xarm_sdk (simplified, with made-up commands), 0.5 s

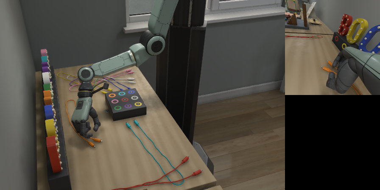R 503 -276 27, 5 34 -94, 99 -17 0, 10, tips 22 36 129, 24 77 130, 8 52 89, -14 48 80. Base. Camera 1377 190 840, -81 -22 -53, -26 97 -1
arm.set_servo_cartesian([502.9, -275.9, 27.2, -179.8, -19.9, 80.2])
arm.set_gripper_position(74)
arm.move_thumb(22.4, 35.6, 128.8)
arm.move_index(23.7, 77.0, 130.5)
arm.move_middle(7.9, 52.4, 89.4)
arm.move_ring(-13.5, 48.4, 80.0)
base.move(0.0, 0.0, 0.0)

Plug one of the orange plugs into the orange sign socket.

arm.set_servo_cartesian([509.2, -258.8, 6.1, -180.3, -20.0, 80.5])
arm.set_gripper_position(75)
arm.move_thumb(22.3, 34.9, 128.7)
arm.move_index(23.5, 76.8, 130.7)
arm.move_middle(7.9, 52.1, 89.5)
arm.move_ring(-13.5, 48.8, 79.9)
